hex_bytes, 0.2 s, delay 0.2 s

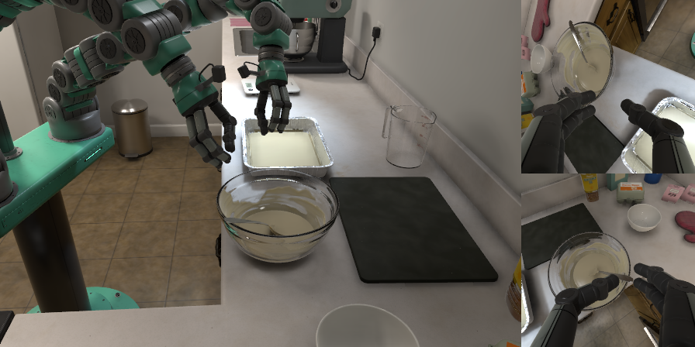R -46 360 705, 58 76 -28, -43 -1 -90, 21, tips 0 6 137, 12 44 147, -12 44 147. L 28 408 904, 0 84 -54, -47 48 74, 35, tips 0 27 146, 12 -26 146, -12 -26 146. Camera 597, 1 51 86, 100 -2 0

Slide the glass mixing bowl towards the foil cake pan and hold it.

8087AF8E68598A4B39D558008008008008008008008008007A37CE8DF88C817A34B74800800800800800800800800800
